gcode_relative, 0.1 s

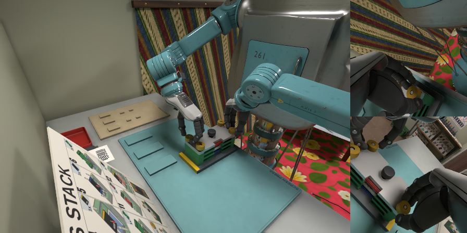R 455 -27 98, 0 -1 -100, -14 99 -1, 25, tips 15 27 124, 24 67 125, 6 67 125. L 311 28 98, 0 1 -100, 41 91 1, 28, tips 16 -25 124, 24 -69 125, 7 -68 125. Base. Camera 752 322 443, -49 -70 -52, -82 57 0

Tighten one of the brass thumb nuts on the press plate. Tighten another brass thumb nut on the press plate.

T1 G91 G1 X-0.1 Y-0.8 Z0.5 A-0.2 B-0.4 C12.2 S24.0
T1 M100 (thumb) -0.4 4.7 1.0
T1 M100 (index) 0.1 2.2 1.1
T1 M100 (middle) 0.9 0.3 0.8
T2 G91 G1 X-0.6 Y-0.3 Z0.0 A-0.1 B0.2 C11.9 S22.8
T2 M100 (thumb) -1.1 -5.0 0.0
T2 M100 (index) 0.0 3.7 0.0
T2 M100 (middle) 0.9 5.3 -0.4
